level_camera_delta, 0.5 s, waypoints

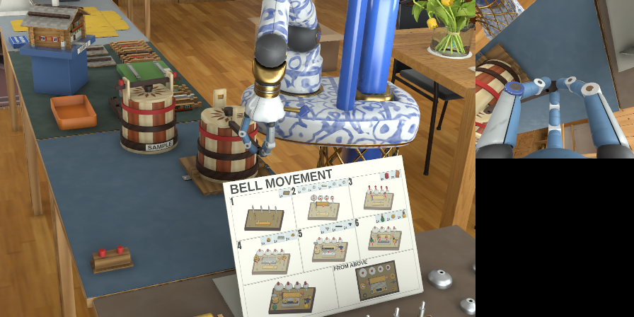R 84 689 1444, -3 100 8, -61 4 -79, 12, tips 0 -16 146, 10 6 144, -13 7 146. Base. Camera 899, 2 44 90, 100 -4 0

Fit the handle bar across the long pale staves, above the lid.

R537495504500500499488t499513494i493496497m514487490 B500500500
